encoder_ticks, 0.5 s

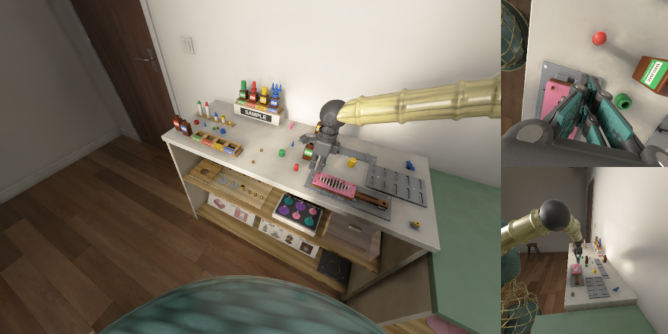R joints 122 37 49 111 -72 -63 -10, 697 -154 57, 1 0 -100, 94 -33 1, 0. Torso joints 591. Base. Head 10 45. Camera 130 13 592, 69 12 -71, 17 -99 0
3433,2470,2603,3309,1224,1331,1930,0,591,0,0,2048,2158,2564

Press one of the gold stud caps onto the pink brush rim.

3418,2463,2591,3304,1212,1350,1932,0,591,0,0,2048,2158,2564
